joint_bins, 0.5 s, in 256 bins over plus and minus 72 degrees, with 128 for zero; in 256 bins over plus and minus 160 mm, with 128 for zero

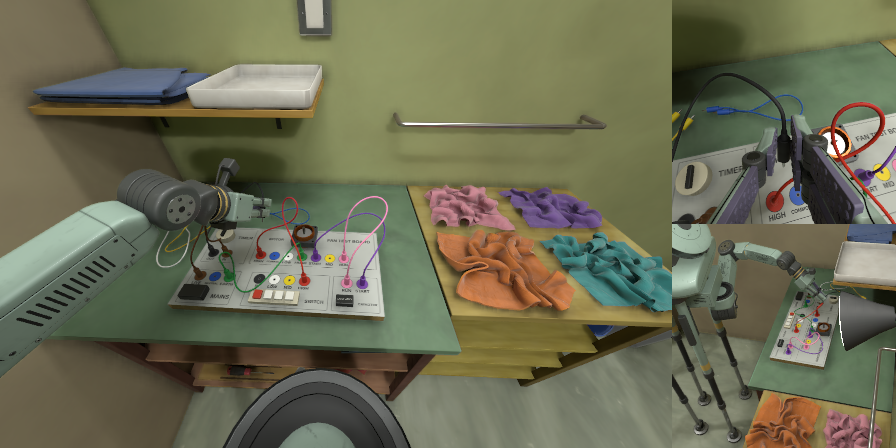R joints -98 101 72 130 78 46 -11, 688 88 170, 68 -35 -64, -46 -89 0, 13. Torso joints 558. Base. Camera 236 -15 513, 72 -13 -68, -18 -98 0

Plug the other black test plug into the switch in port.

128 128 128 128 128 128 128 24 128 113 105 134
